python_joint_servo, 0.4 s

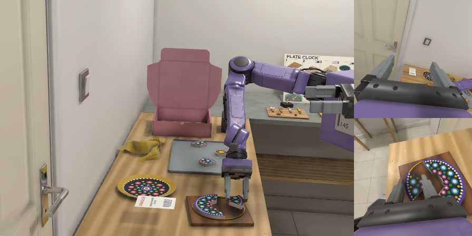R joints 106 55 47 115 79 15 1, 514 -120 57, 40 60 -69, 83 -56 0, 45. L joints 142 78 58 130 59 20 46, 528 160 440, 78 -62 -7, -61 -78 12, 94. Torso joints 726. Camera 1474 1046 742, -51 -81 -28, -85 52 4
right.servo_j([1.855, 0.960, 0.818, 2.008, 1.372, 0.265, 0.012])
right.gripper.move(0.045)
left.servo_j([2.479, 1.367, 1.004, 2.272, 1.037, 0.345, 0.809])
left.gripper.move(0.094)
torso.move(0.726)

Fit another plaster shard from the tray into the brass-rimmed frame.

right.servo_j([1.820, 0.950, 0.823, 1.993, 1.316, 0.246, 0.062])
right.gripper.move(0.035)
